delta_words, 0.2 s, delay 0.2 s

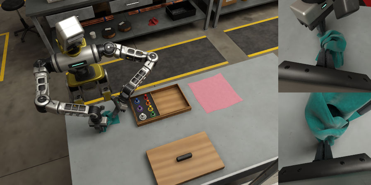R -338 1224 683, 1 100 0, 100 0 -6, 3. L -258 1183 758, -54 71 -45, -42 24 88, 2. Base. Camera 1238, -6 78 62, 100 8 0

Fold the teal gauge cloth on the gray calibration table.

R left 1 down 3 tipaway 0 close 2 L right 6 up 7 away 4 open 3
